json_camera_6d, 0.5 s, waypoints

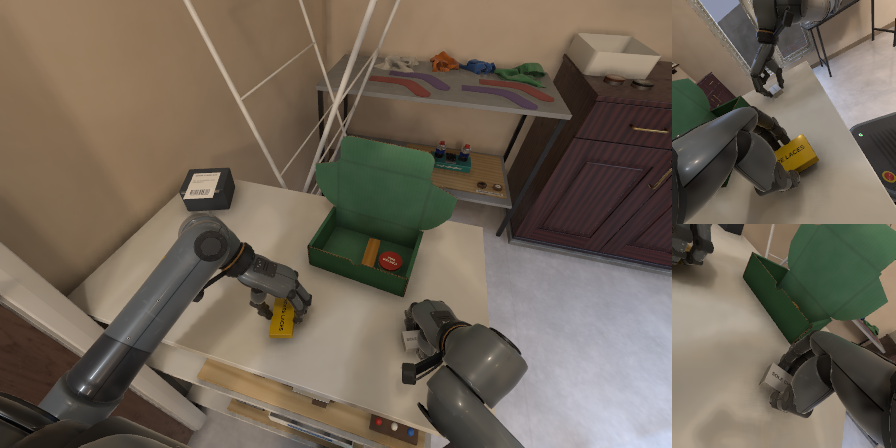R 159 223 580, 0 67 74, -8 -74 67, 30, tips 17 23 123, 26 69 125, 6 69 124, -14 43 57. L -105 179 594, 6 79 61, -100 2 6, 39, tips 16 -18 123, 26 -74 125, 6 -74 125, -13 -42 57. Base. Head 17 45. Camera 1384, 0 -71 -70
{"right": {"position": [0.159, 0.223, 0.580], "rotation": [-0.997, 0.056, -0.054, -0.077, -0.740, 0.668], "gripper": 0.030, "thumb": [0.017, 0.023, 0.123], "index": [0.026, 0.069, 0.125], "middle": [0.006, 0.069, 0.124], "ring": [-0.014, 0.043, 0.057]}, "left": {"position": [-0.105, 0.179, 0.594], "rotation": [-0.034, 0.617, -0.786, -0.998, 0.023, 0.061], "gripper": 0.039, "thumb": [0.016, -0.018, 0.123], "index": [0.026, -0.074, 0.125], "middle": [0.006, -0.074, 0.125], "ring": [-0.013, -0.042, 0.057]}, "base": [0.000, 0.000, 0.000], "head": [0.299, 0.782]}

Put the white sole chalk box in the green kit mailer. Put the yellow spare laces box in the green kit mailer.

{"right": {"position": [0.159, 0.223, 0.581], "rotation": [-0.997, 0.056, -0.054, -0.078, -0.740, 0.668], "gripper": 0.015, "thumb": [0.019, 0.041, 0.119], "index": [0.025, 0.059, 0.123], "middle": [0.006, 0.061, 0.122], "ring": [-0.013, 0.043, 0.056]}, "left": {"position": [-0.078, 0.093, 0.591], "rotation": [0.203, 0.599, -0.775, -0.976, 0.183, -0.114], "gripper": 0.024, "thumb": [0.018, -0.037, 0.120], "index": [0.025, -0.066, 0.123], "middle": [0.006, -0.065, 0.122], "ring": [-0.013, -0.041, 0.057]}, "base": [0.000, 0.000, 0.000], "head": [0.299, 0.782]}
